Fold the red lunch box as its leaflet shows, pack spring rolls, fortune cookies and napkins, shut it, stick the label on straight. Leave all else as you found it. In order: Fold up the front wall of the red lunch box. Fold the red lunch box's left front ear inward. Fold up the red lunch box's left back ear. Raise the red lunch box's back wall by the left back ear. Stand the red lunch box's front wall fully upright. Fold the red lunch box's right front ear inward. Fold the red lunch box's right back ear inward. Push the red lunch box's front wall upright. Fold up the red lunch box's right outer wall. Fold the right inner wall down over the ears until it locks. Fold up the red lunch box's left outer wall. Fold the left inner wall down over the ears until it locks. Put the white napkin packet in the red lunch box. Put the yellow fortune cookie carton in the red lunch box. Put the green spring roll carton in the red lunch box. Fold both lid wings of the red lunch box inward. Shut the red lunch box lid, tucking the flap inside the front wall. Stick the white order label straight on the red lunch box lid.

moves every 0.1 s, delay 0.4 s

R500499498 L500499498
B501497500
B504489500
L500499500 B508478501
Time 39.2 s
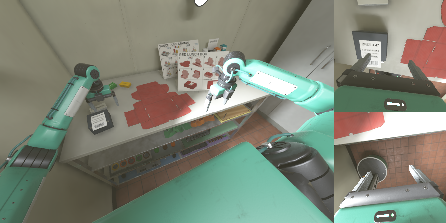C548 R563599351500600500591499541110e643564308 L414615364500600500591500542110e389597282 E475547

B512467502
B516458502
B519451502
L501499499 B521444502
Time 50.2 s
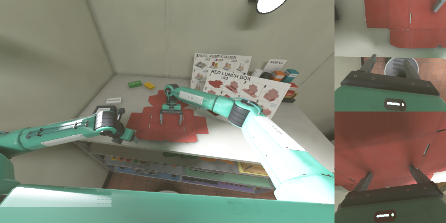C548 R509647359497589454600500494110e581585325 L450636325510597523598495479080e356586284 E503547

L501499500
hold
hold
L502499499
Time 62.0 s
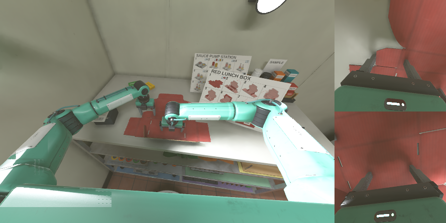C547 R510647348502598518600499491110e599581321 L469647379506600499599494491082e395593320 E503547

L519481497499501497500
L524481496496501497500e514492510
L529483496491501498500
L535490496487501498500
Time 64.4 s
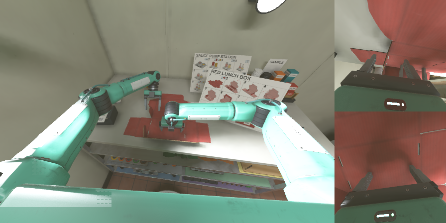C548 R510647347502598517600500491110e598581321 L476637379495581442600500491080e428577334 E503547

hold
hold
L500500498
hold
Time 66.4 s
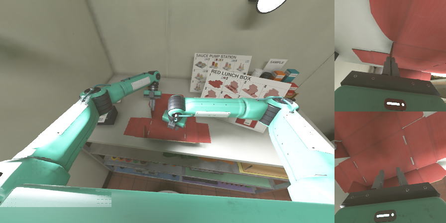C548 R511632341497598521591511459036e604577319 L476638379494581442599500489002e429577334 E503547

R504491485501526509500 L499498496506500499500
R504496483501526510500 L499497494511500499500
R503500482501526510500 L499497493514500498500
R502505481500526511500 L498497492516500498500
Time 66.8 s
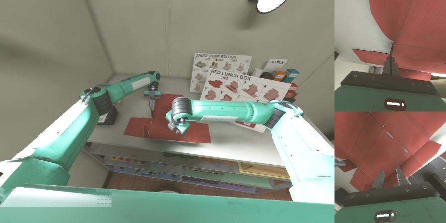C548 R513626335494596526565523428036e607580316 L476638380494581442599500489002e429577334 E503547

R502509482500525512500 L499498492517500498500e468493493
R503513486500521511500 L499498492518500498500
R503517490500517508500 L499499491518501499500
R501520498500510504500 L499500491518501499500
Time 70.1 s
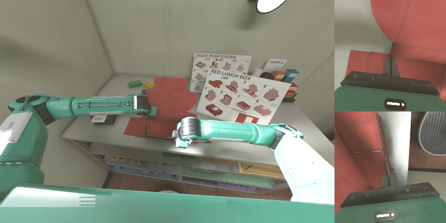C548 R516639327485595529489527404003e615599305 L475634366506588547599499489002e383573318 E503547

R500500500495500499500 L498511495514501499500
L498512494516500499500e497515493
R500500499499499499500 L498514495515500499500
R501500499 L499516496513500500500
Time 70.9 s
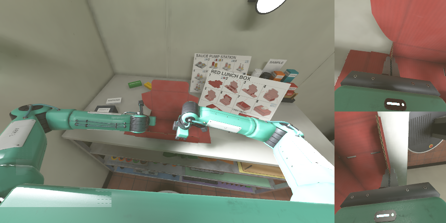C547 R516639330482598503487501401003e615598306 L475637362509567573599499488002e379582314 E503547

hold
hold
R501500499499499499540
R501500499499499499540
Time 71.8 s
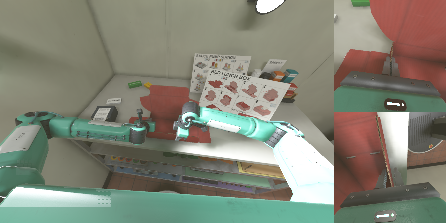C547 R517639330482598502488500401033e615598306 L475638361510556582599500488002e379587312 E503547

hold
R502495500
R505485500
R510476499500498499500
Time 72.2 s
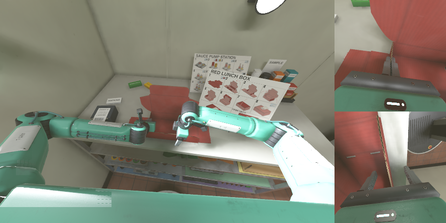C547 R517639330482598502489500401080e615598307 L475638361510556582599500488002e379587312 E503547

R515470497501492499500
R520475494502484499500
R523489491503475499500
R524499490504469499500
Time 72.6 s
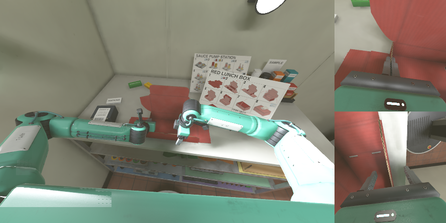C547 R518635330483598502489500401080e615597307 L475638361510556582599500488002e379587312 E503547

R524501490504468499500
R523500490504468499500
R523500490504467499500
R524501490504467498500
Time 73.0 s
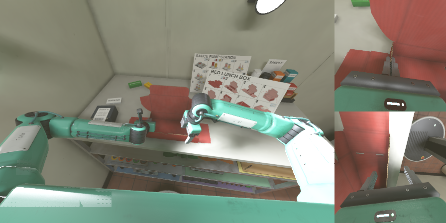C547 R527627326484599501518504402080e622590305 L475638361510556582599500488002e379587312 E503547

R524501490504468498500
R523501490504467499500
R523501490504467499500
R523504492504469498500
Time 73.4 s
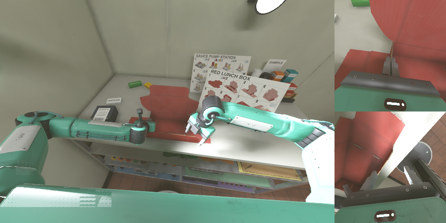C547 R537627322485599499563509423080e632586299 L474638361510556582599500488002e378587312 E503547

R522509494504470498500
R516517500502478499500
R508526508501489500500
R502528517
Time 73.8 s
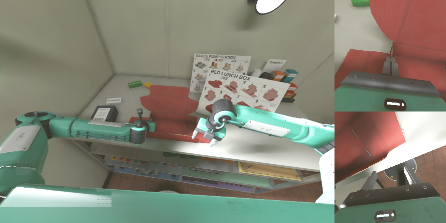C547 R547627317488599499592511462080e640582291 L474638361510556582599500488002e378587312 E503547

R501522526499500500500
R500514531498501500500
R495509533497500500500e486501519
R488506532497500500500
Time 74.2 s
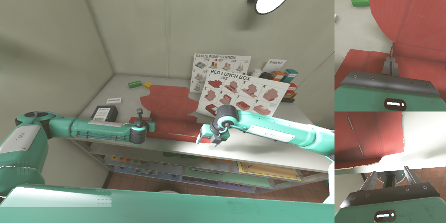C547 R553638320489599499599511488080e644584285 L474638361510556582599500488002e378587312 E503547

R479507528497500500500
R472508521497500499500
R467508512497500499500
R466504503497500500500
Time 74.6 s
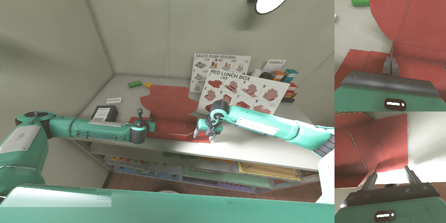C547 R552641332488599495599511488080e640585289 L474638361510556582599500488002e378587312 E503547

R468501494497500500500
R474499489498500500500
R481499487 L499511503
R493500493
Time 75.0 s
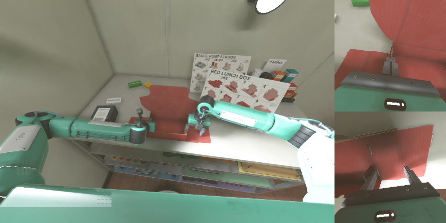C547 R538645339488599490599510487080e626589302 L474638361510556582599500488002e379587312 E503547

R508500505
R521499512
R530496511502500500500
R534492505506500500500
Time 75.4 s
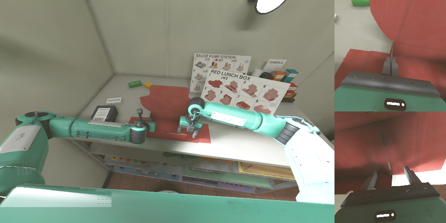C547 R530644335488599488599510487080e621591306 L475638361510556582599500488002e379587312 E503547

R535488499509501499500
R534489504515501498500
R533494520524501497500
R532498533530502497500
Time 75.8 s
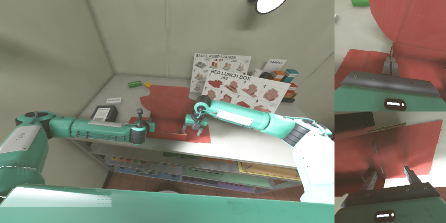C547 R540643339488599491599510487080e626589302 L474638361510556582599499488002e379587312 E503547

R531499538532502497500
R525499543526501497500
R518499548515501498500
R506499544507501499500
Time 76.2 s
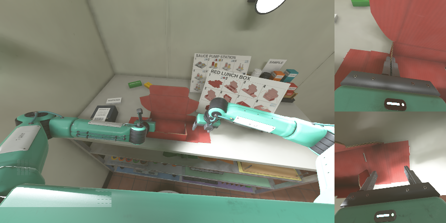C547 R554640344492598519599510489080e639584292 L474638361510556582599499488002e378587312 E503547

R490500528
R484501506
R485504481
R488505468
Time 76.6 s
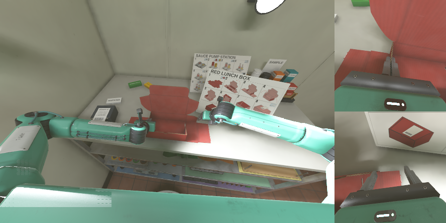C547 R565639363496587549599510490080e643584285 L474638361510556582599500488002e378587312 E503547

R485507467
R477508473
R470507480
R466506488
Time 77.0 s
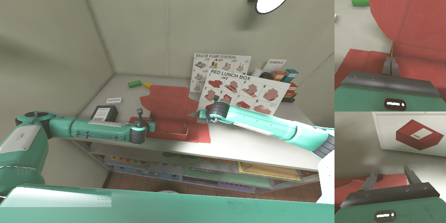C547 R559640362496587550599510490080e640586288 L474638361510556582599500488002e379587312 E503547

R464506495
R466505504
R470505512
R476501518
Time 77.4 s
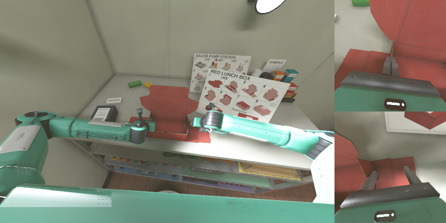C547 R549643352496587550599510490080e637590290 L474638361510556582599500488002e378587312 E503547

R484499518
R495499508
R507499493
R518499484494500501500
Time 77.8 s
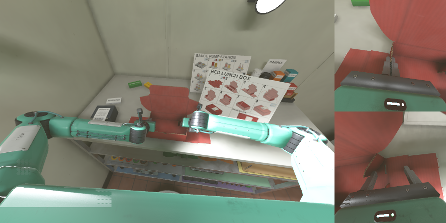C547 R534645356497587549599510490080e624596301 L474638361510556582599500488002e378587312 E503547

R526499483483499502500
R529497489475499502500
R529494496471498503500
R524492500473498503500
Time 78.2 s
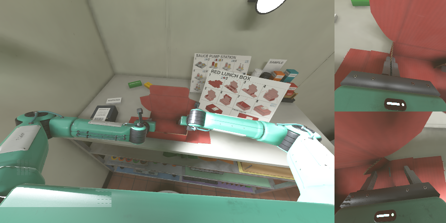C547 R536644354496588547599510490080e626595300 L475638361510556582599499488002e379587312 E503547

R517492502480499503500
R510495501488500501500
R504498500495500500500
hold
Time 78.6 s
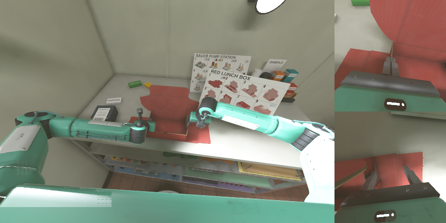C547 R546642351491599514599510488080e631589298 L474638361510556582599500488002e378587312 E503547

R500500500
hold
hold
hold
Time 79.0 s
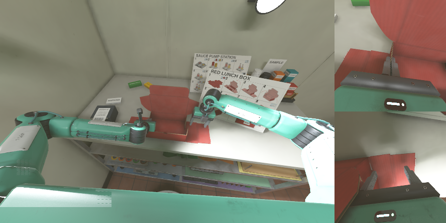C547 R550641351489599499599511487080e631586299 L474638361510556582599500488002e378587312 E503547

R500501501
R500501502
hold
R500500500
hold
R501500500500500500462
R508499497500500498500
R518498493500500497500
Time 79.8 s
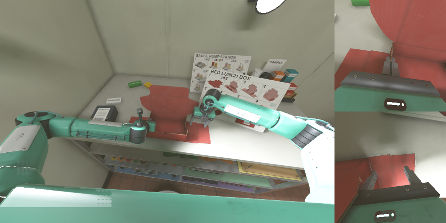C547 R550641352489599499599511487080e631587299 L474638361510556582599500488002e378587312 E503547

R529497489500500495500
R537496486500501493500
R542495484500501492500
R541497484500500492500
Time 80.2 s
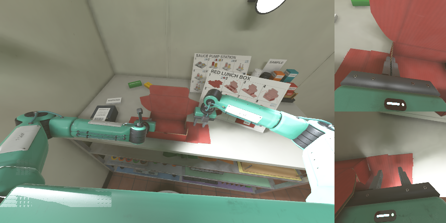C547 R553641351491600499599509487042e632586298 L475638361510556582599500488002e378587312 E503547

R532507488500500495500
R520517493500500497500
R509519497
R502516500
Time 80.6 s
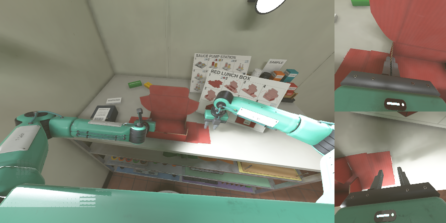C547 R569639344501600499599499486042e640582290 L474638361510556582599499488002e378587312 E503547

R500512501
R499509500
R499505500
hold
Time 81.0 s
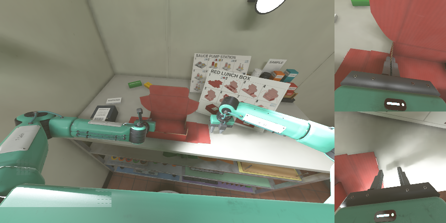C547 R577645342505600500599495486042e645582284 L474638361510556582599500488002e378587312 E503547

hold
L499510503500499501500
L499509503501499500500
L499508504502500500500
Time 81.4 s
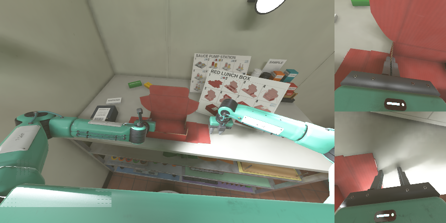C547 R577648342505600500599495487042e645583284 L474638361510556582599500488002e378587312 E503547

L499508504503500500500
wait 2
L499504504499499501500
L499501504496500501500e502493504
L500499503494500501500e501490505
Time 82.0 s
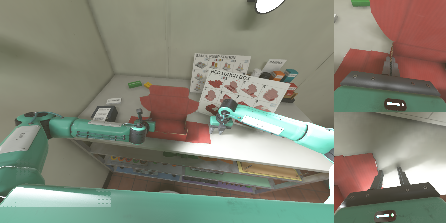C547 R577648342505600500599495487042e645583284 L474638361510555583599499488002e378587312 E503547

L500497501494500501500
hold
hold
L499503500503500500500
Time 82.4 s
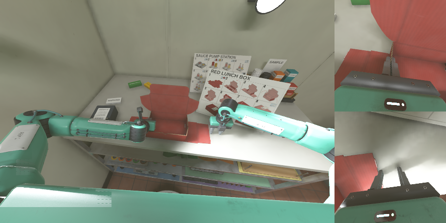C547 R577648341505600499599495487042e645583283 L474638362510559580599499488002e378586312 E503547

L499506500506499500500
L498509500508499500500
L498511501509499499500
L498511501508499499500
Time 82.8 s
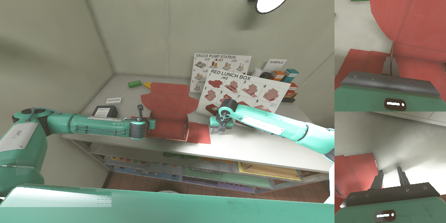C548 R577648341505600499599495487042e645583283 L475637362510562578599499488002e378584313 E503547

hold
hold
R499493497
R497484493
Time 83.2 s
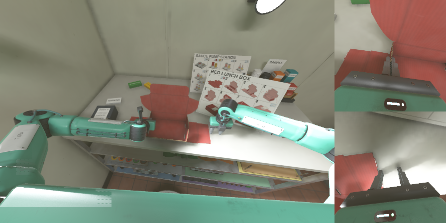C547 R577648342505600500599495487042e645583283 L474638362510559580599500488002e378586313 E503547

R486481483
R473486472501501501500
R465491466
R462494464501500502500e491505510
R462495464
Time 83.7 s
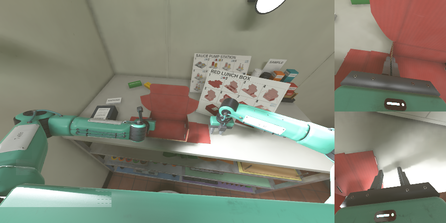C547 R576644339505600500599495486042e645582283 L474638362510559580599500488002e378586312 E503547

R462494466501500502500
R460495468501500502500 L499507502
R458496473 L499503501
R453497485500500501500 L499499501
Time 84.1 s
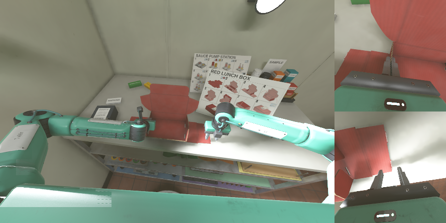C547 R563641327503600501599497486042e643583285 L474638362510559580599500488002e378586312 E503547

R450498498 L499498501
R450499504 L499499502
R453499507 Le502502501
R466499511
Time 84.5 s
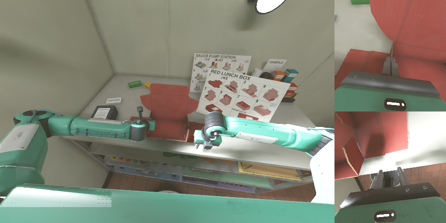C547 R545639313501600503599499486042e635589293 L474637362510559580599500488002e378586312 E503547

R480500515
R492500517
R500500518 L501503502
R503500518 L501506501504500500500
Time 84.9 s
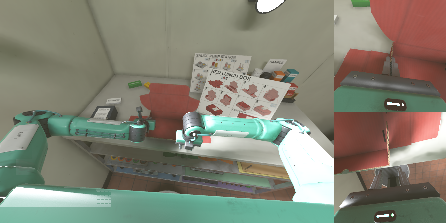C548 R524638314501600503599500486042e615594308 L475636361510557582599499488002e379585312 E503547

R503500517 L502510499
R502500511501500500500 L501512498
L501513498
R501500501
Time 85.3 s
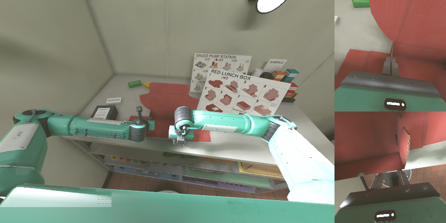C548 R519638322501600502599500486042e610593311 L474636362509556582599500489002e379585312 E503547

hold
hold
R502500498
R505499490
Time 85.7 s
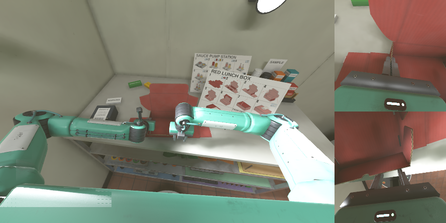C548 R520638326501600503599500486042e610593312 L474638362511556582599500487002e378586311 E503547

R511498482
R526498481
R541498485
R550499490
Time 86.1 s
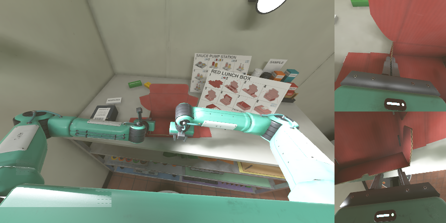C548 R520638325501600503599500486042e610593312 L474638362511556582599500487002e378586311 E503547

R552500495
R552501504
R550501512499500499500
R545502523498500498500
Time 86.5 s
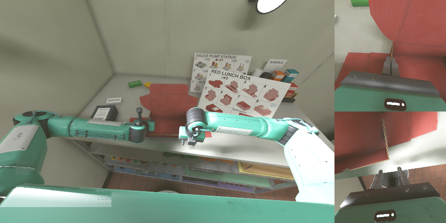C548 R533637318501600504599500486042e621591305 L474638362511556582599500487002e378586311 E503547

R541503532498500498500
R538503537499500498500
R537504537499500498500
R533508533499500498500
